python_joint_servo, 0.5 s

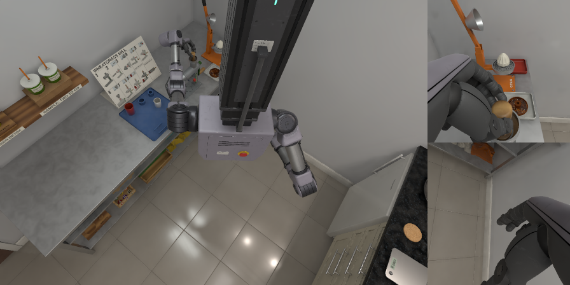R joints -48 26 128 0 -55 0, 201 -386 55, -15 -36 -92, 93 26 -25, 96, tips 15 -12 123, 26 105 124, 5 106 125, -16 106 122, -40 102 103. L joints 55 7 59 43 -84 -4, 708 189 304, -16 -52 -84, -95 30 0, 22, tips 15 -28 124, 22 -64 125, 5 -65 125, -12 -43 56, -28 -40 51. Torso joints 689. Base. Camera -543 144 1475, 46 -6 -88, -1 -100 7
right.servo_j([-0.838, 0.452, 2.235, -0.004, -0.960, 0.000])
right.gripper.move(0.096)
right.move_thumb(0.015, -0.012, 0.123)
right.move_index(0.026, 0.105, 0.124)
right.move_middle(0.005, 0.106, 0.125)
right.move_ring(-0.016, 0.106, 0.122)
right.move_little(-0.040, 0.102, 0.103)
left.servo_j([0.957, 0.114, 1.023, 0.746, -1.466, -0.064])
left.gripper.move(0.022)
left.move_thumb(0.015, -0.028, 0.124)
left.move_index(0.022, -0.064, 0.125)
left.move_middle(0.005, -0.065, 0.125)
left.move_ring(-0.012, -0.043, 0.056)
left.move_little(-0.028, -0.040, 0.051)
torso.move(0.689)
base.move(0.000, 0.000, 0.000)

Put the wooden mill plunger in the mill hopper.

left.gripper.move(0.027)
left.move_thumb(0.015, -0.025, 0.124)
left.move_index(0.022, -0.068, 0.125)
left.move_middle(0.005, -0.068, 0.125)
left.move_little(-0.027, -0.039, 0.051)
